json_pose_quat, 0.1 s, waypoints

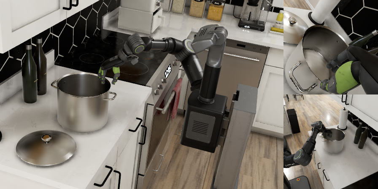R 496 -27 218, 0 0 -100, 96 29 0, 31, tips 16 26 113, 24 72 114, 6 74 114, -11 74 111, -28 73 99. Camera -30 1430 996, 21 -85 -47, -95 -30 11
{"arm": {"position": [0.496, -0.027, 0.218], "rotation": [0.001, 0.594, 0.804, 0.000], "gripper": 0.031, "thumb": [0.016, 0.026, 0.113], "index": [0.024, 0.072, 0.114], "middle": [0.006, 0.074, 0.114], "ring": [-0.011, 0.074, 0.111], "little": [-0.028, 0.073, 0.099]}}

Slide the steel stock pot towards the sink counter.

{"arm": {"position": [0.497, -0.036, 0.217], "rotation": [0.001, 0.544, 0.839, 0.000], "gripper": 0.030, "thumb": [0.016, 0.026, 0.114], "index": [0.025, 0.074, 0.115], "middle": [0.006, 0.073, 0.114], "ring": [-0.011, 0.075, 0.111], "little": [-0.028, 0.076, 0.099]}}
